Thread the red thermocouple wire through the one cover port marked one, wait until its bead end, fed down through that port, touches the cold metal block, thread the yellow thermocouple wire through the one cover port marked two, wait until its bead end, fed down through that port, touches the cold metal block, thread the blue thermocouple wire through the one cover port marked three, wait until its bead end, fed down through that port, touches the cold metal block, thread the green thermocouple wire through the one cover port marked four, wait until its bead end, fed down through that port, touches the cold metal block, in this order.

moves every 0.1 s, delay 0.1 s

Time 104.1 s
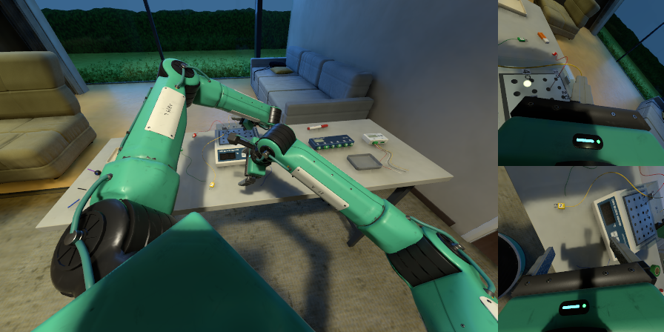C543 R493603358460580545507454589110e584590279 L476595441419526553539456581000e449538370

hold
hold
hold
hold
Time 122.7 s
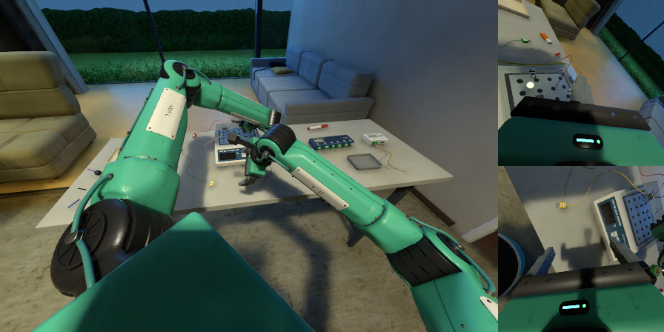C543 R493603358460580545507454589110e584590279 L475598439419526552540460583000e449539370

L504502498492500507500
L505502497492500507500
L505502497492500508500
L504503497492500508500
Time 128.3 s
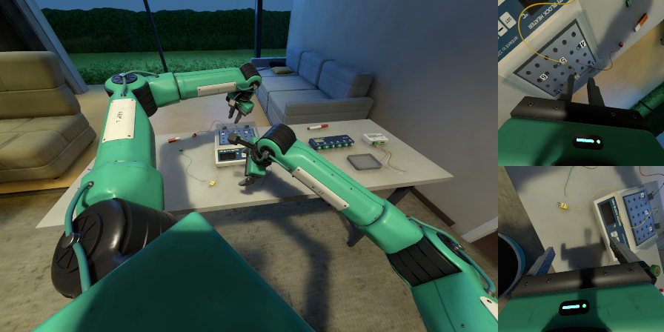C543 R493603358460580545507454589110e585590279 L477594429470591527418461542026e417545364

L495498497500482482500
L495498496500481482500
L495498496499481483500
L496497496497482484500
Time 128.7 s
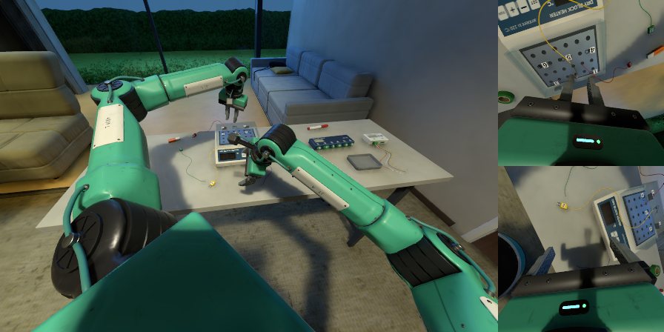C543 R493603358460580545507454589110e585590279 L475593428488597521402485516026e409548360

L497498497497484487500
L498498497498489491500
L499499498499494495500
hold
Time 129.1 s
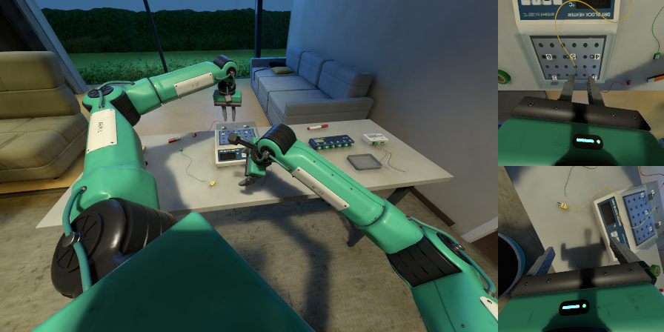C543 R493603358460580545507454589110e585590279 L474593428500599516400500499026e405550358

L500498498
L500498498500500500500
hold
L500499498500499499496
L501500497500496497500
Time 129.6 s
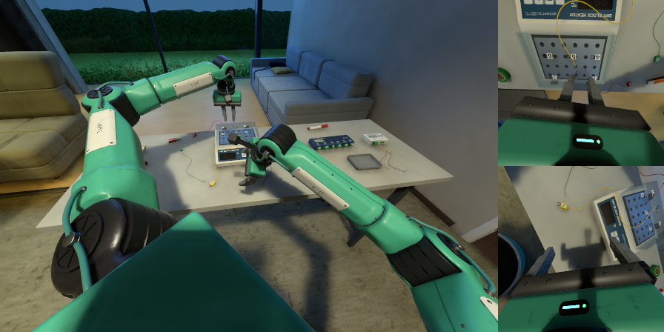C543 R493603358460580545507454589110e585590279 L474593428500599516400500498025e405551358

L502502496501492495500
L504504494501488491500
L506504492501485489500
L506505492501483487500
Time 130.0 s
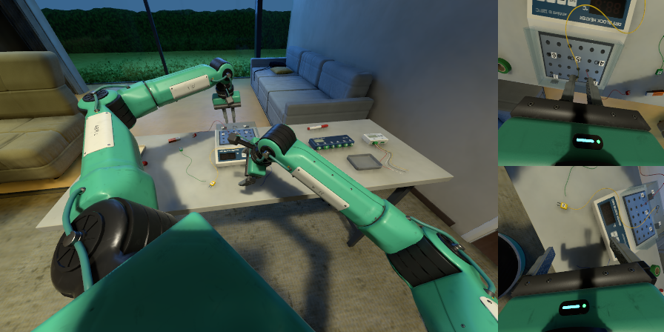C543 R493603358460580545507454589110e585590279 L475595426508598518402511484022e402552357

L506506492500482487500
L506506492499483487500
L506506494499486489500
L505508496499490492500
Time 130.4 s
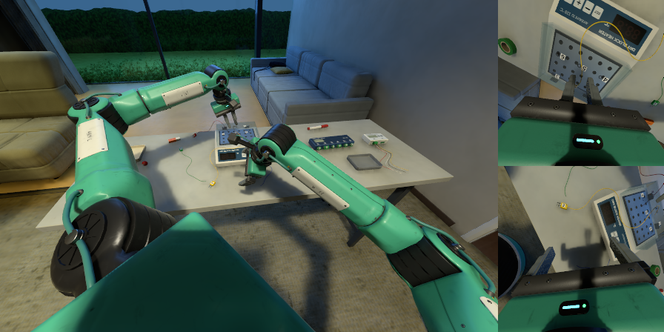C543 R494603358460580545507454589110e585590279 L479598423522595522414530458022e396556353

L504508497500494495500
L503506499500497498500
L502503500
hold
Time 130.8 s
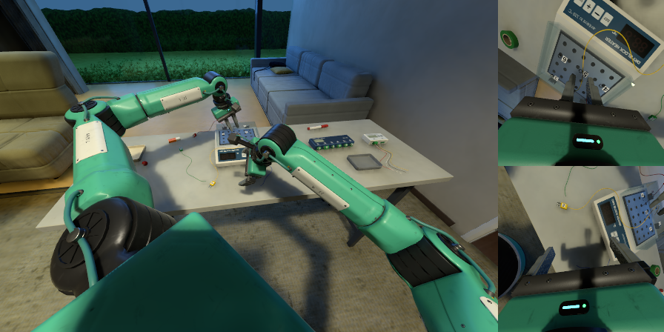C543 R494603358460580545507454589110e585590279 L480601423525594523418533453022e395557352

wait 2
L500499498
L500501499
L501503499
L501503499
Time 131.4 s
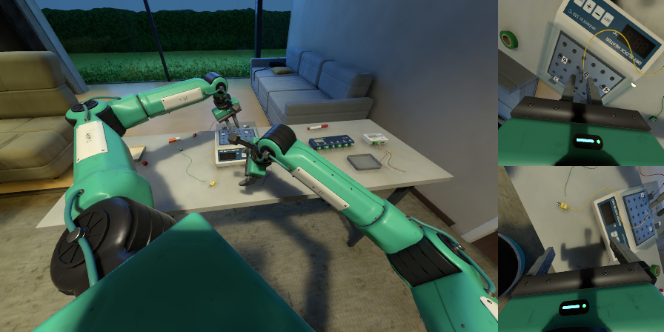C543 R494603358460580545507454589110e585590279 L480602423525594523418533453022e395557352

L502503499
L501502499
L501501499
hold
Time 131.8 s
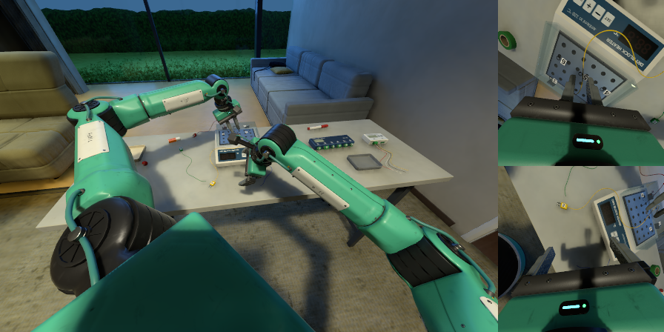C543 R494603358460580545507454589110e585590279 L480604424525594523418533453022e395558353

hold
L500498499500500499478
hold
hold
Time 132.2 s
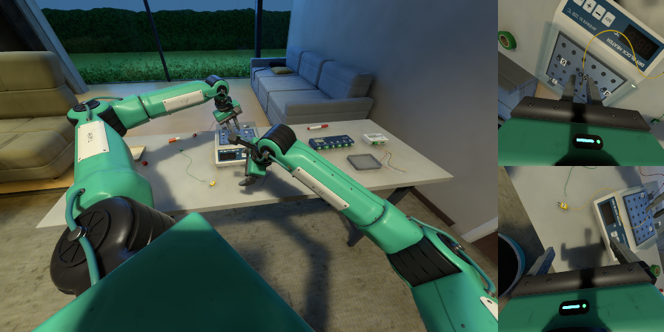C543 R494603358460580545507454589110e585590279 L481604424526594522418534453003e395558352

L500498498
hold
hold
hold
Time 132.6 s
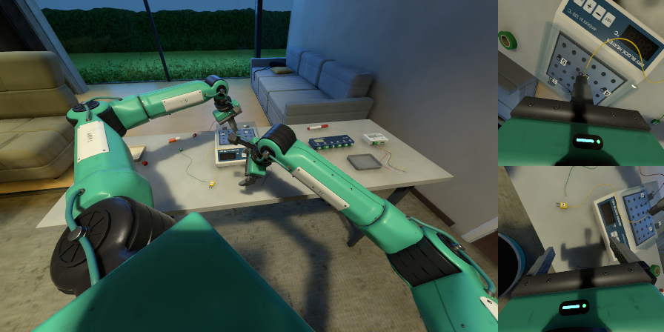C543 R494603358460580545507454589110e585590279 L481604424526594522418534453000e395558352

hold
hold
hold
hold
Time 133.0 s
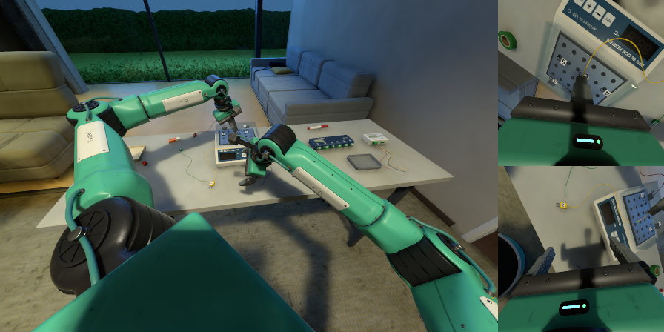C543 R494603358460580545507454589110e585590279 L481604424526594522418534453000e395558352

L503498500498496502500
L505498500496491503500e514490509
L508499501495487503500e517489511
L509498501494484504500
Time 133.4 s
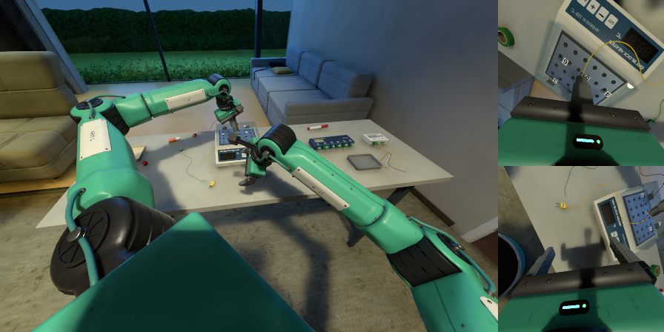C543 R494603358460580545507454589110e585590279 L482604424522595521421530447000e398556354

L509499502493483504500
L509499503493483504500
L509499503493483503500
L509499504494483503500
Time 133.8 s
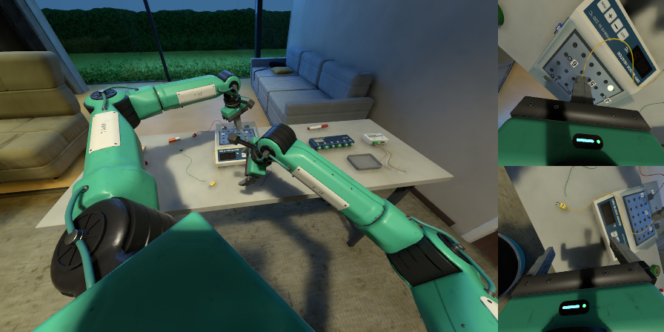C543 R493603358460580545507454589110e585590279 L485604426513598515435520426000e406552359

L508499505494483502500
L507500505493482502500
L507500506493482501500
L506500506493483500500
